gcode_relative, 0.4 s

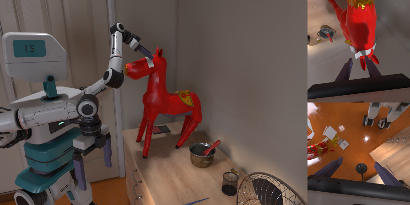R 516 -241 421, 0 0 -100, 0 100 0, 128. L 317 554 677, 41 67 -62, -70 66 26, 50. Camera 1031 -807 980, -42 83 -37, 89 45 -1

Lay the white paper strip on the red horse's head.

T2 G91 G1 X-1.3 Y-1.5 Z7.4 A0.0 B0.0 C0.0 S71.6
